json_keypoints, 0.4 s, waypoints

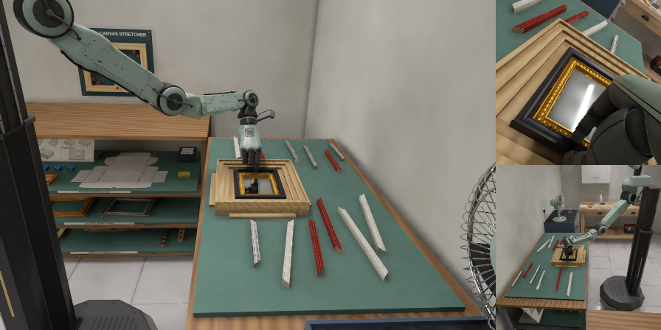R 651 273 62, 8 6 -99, -4 -100 -6, 3, tips 19 41 148, 22 72 150, 8 54 76, -13 51 67. Base. Camera 539 -973 614, 6 91 -40, 100 -5 4
{"arm": {"points": [641.2, 265.6, 181.0, 651.6, 284.4, 62.4, 650.7, 261.5, 60.9], "thumb": [19.5, 40.7, 148.3], "index": [21.5, 71.9, 149.8], "middle": [8.5, 53.6, 76.1], "ring": [-13.4, 51.5, 67.4]}, "base": [0.0, 0.0, 0.000]}

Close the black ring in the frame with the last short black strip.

{"arm": {"points": [639.7, 267.3, 179.8, 650.6, 279.1, 60.5, 649.9, 259.1, 60.1], "thumb": [23.5, 57.7, 143.3], "index": [24.1, 55.5, 144.0], "middle": [8.4, 53.4, 76.3], "ring": [-13.3, 50.7, 67.9]}, "base": [0.1, 0.0, 0.000]}
